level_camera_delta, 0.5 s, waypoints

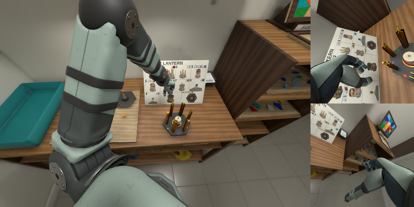R 402 262 81, 0 100 1, 55 -1 84, 81, tips 13 -10 103, 18 89 104, 3 90 105, -11 90 102. L 67 487 445, -11 99 -1, -71 -9 -70, 25, tips 13 -20 105, 20 -58 105, 5 -58 106, -9 -34 55. Base. Head 33 53. Camera 684, 0 80 60, 100 0 0

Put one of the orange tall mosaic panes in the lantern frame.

R500500501500500500500 L371508517502473499487t500490498i499506499m500506498r500500498 B500500500
